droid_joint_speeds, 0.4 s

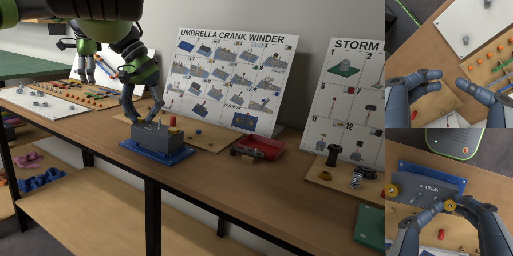R joints -48 11 76 -36 -106 -66, 406 48 75, 0 0 -100, -34 94 0, 16, tips 0 -17 145, 12 15 146, -12 17 146. L joints 10 -7 103 -25 -65 -139, 460 327 109, -1 0 -100, 70 72 -1, 22, tips 0 20 130, 12 -19 131, -12 -19 130. Torso joints 720. Base. Camera -50 -405 302, 78 51 -37, 56 -83 5

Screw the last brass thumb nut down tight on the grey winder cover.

[-0.03, -0.30, 0.38, -0.14, 0.90, -1.25, 0.83, 0.000, -0.004, 0.000, 0.000, 0.004, 0.000, 0.000, 0.004, 0.000, 0.00, 0.00, 0.00, 0.00, 0.00, 0.00, 0.83, 0.000, 0.000, 0.000, 0.000, 0.000, 0.000, 0.000, 0.000, 0.000, 0.000, 0.000, 0.000, 0.000]
